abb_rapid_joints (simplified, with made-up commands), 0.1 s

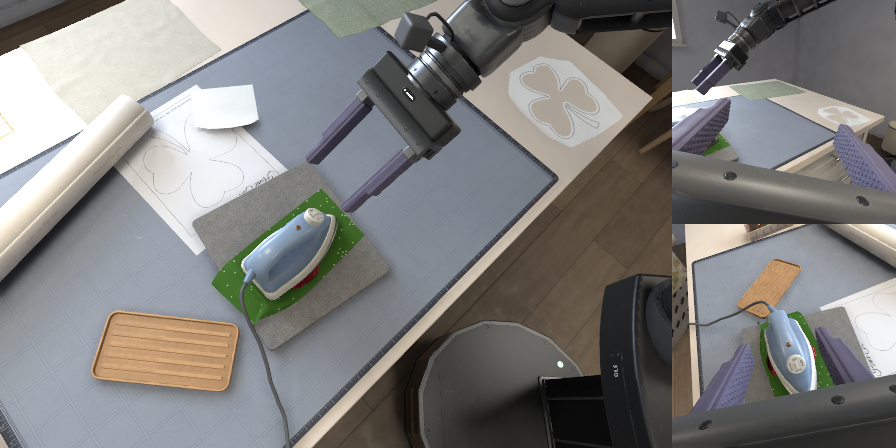R joints -14 16 -33 95 42 44 95, 642 -261 210, 60 43 -67, 60 -80 2, 66. L joints -87 -47 -85 131 26 48 67, 389 49 269, 8 -99 -7, -98 -7 -17, 110. Torso joints 595. Camera 672 -9 637, -7 -41 -91, -99 -5 10
T_ROB_R: MoveAbsJ [-13.6,16.1,-33.2,95.0,42.4,44.4,95.4], v10, fine, tool0;
T_ROB_R: g_MoveTo 66.3;
T_ROB_L: MoveAbsJ [-86.6,-46.6,-84.6,131.3,26.3,48.2,66.9], v10, fine, tool0;
T_ROB_L: g_MoveTo 110.0;
Set_torso [594.6];

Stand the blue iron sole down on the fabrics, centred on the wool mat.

T_ROB_R: MoveAbsJ [-15.3,15.3,-34.9,93.9,38.0,46.5,101.2], v100, fine, tool0;
